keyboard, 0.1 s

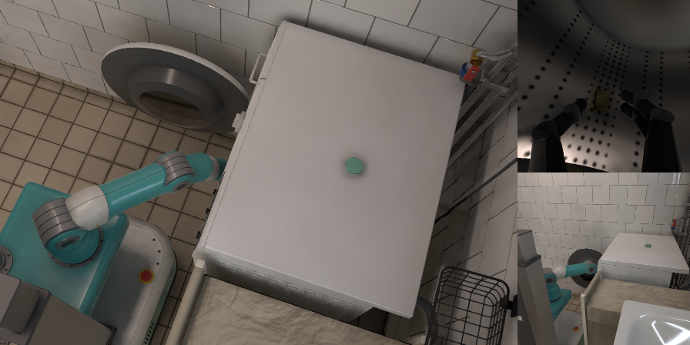R 170 1746 555, 69 69 -24, 0 -32 -95, 40, tips 0 -28 122, 10 26 123, -10 27 123. Camera 2067, 5 93 36, 100 -6 0

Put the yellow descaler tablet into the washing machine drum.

> a14 r12 w4 j1
